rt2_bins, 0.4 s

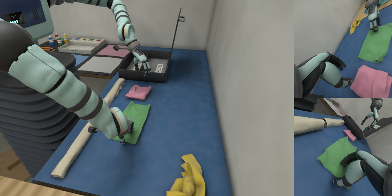R 466 -102 14, 0 4 -100, 2 100 4, 43, tips 12 11 104, 18 67 105, 3 68 105. L 440 214 132, 3 -2 -100, -90 43 -3, 33, tips 12 -17 104, 18 -63 105, 3 -63 105. Base. Camera 662 -528 527, -21 79 -58, 97 25 0

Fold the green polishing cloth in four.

0 127 128 126 128 128 128 132 129 132 128 128 125 128 128 126 128 128 128 128 128 128 128 151 128 128 128 128 128 128 128 128 128 128 128 128
